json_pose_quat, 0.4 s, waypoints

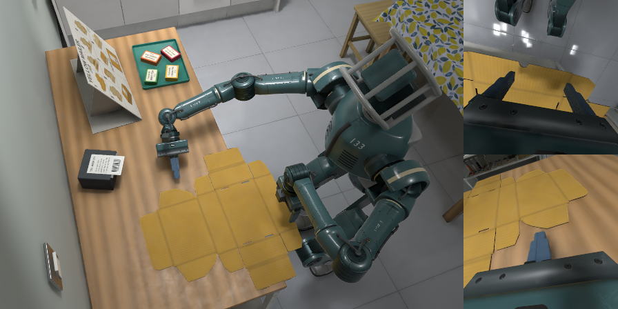R 644 -156 828, 9 84 -53, 99 -11 1, 0. L 328 84 846, -1 0 -100, 0 100 0, 100. Base. Camera 795 597 2120, -24 -50 -83, -94 34 6
{"right": {"position": [0.644, -0.156, 0.828], "rotation": [0.321, -0.649, -0.587, -0.363], "gripper": 0.000}, "left": {"position": [0.328, 0.084, 0.846], "rotation": [0.004, 0.000, -1.000, -0.002], "gripper": 0.100}, "base": [0.000, 0.000, 0.000]}

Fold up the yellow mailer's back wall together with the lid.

{"right": {"position": [0.644, -0.156, 0.827], "rotation": [0.320, -0.649, -0.587, -0.364]}, "left": {"position": [0.328, 0.083, 0.830]}}
